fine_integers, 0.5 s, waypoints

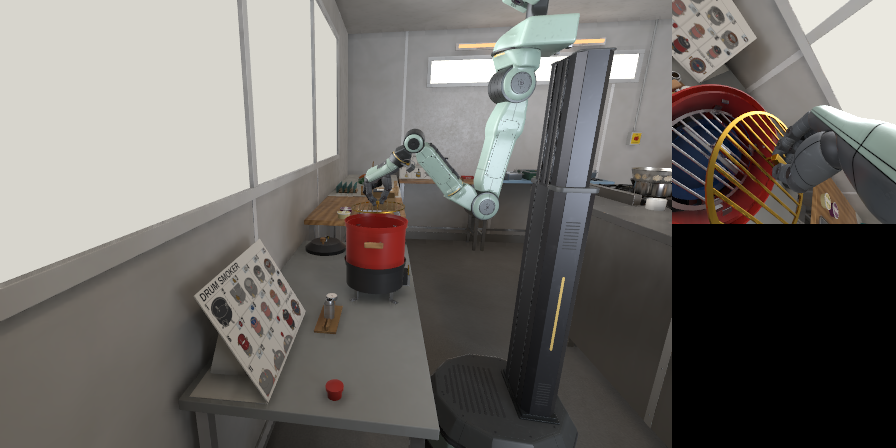R 515 22 356, 2 -35 -94, 100 5 0, 6, tips 20 42 148, 31 66 150, 7 67 150, -13 51 67. Base. Camera 406 1312 597, 20 -95 -25, -98 -20 0
51462,2174,35572,19705,20753,-3546,565,1966,4199,14810,3130,6646,15013,682,6701,14966,-1342,5149,6729,0,0,0

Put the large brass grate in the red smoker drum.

51380,8352,33396,19613,20916,-3441,0,2460,7377,13424,2733,4941,14292,724,5258,14212,-1338,5109,6752,-1,0,3
